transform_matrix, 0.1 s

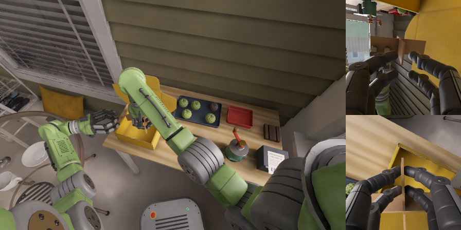R 470 61 224, 0 0 -100, 0 100 0, 0, tips 18 -8 146, 18 7 146, -18 7 146, -18 -8 146. L 517 195 216, 15 -98 -10, 98 16 -8, 16, tips 18 15 146, 18 -16 146, -18 -16 147, -18 16 147. Base. Camera 104 -9 802, 56 -9 -82, -15 -99 0
right matrix: -1.000 -0.004 -0.001 0.470 -0.004 1.000 0.001 0.061 0.001 0.001 -1.000 0.224; gripper: 0.000; thumb: 0.018 -0.008 0.146; index: 0.018 0.007 0.146; middle: -0.018 0.007 0.146; ring: -0.018 -0.008 0.146
left matrix: -0.095 0.984 0.150 0.517 0.083 0.158 -0.984 0.195 -0.992 -0.081 -0.097 0.216; gripper: 0.016; thumb: 0.018 0.015 0.146; index: 0.018 -0.016 0.146; middle: -0.018 -0.016 0.147; ring: -0.018 0.016 0.147
base: 0.000 0.000 0.000

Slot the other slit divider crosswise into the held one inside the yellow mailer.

right matrix: -0.990 0.143 -0.002 0.479 0.143 0.990 0.000 0.086 0.002 0.000 -1.000 0.204; thumb: 0.018 0.002 0.141; index: 0.018 -0.007 0.139; middle: -0.018 -0.008 0.138; ring: -0.018 0.008 0.139
left matrix: -0.192 0.950 0.248 0.517 0.148 0.278 -0.949 0.205 -0.970 -0.146 -0.194 0.217
